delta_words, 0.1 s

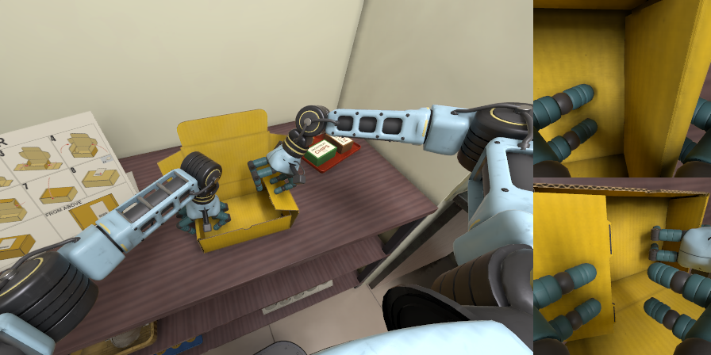R -8 462 389, -51 85 -16, -81 -53 -26, 40, tips 19 -28 113, 19 28 113, -19 28 112, -19 -28 112. L -180 568 334, -17 98 -5, -94 -18 -29, 46, tips 19 31 115, 19 -31 115, -19 -31 115, -19 31 115. Base. Camera 575, 0 73 68, 100 0 0

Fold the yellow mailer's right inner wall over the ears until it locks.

R right 38 up 9 away 15 tipnear 1 tipleft 2 close 1t500499500i500500500m500500500r500500500 L down 14 away 1 tipnear 1 tipleft 2 open 12t500500500i500477504m500480504r500501500 B500500500
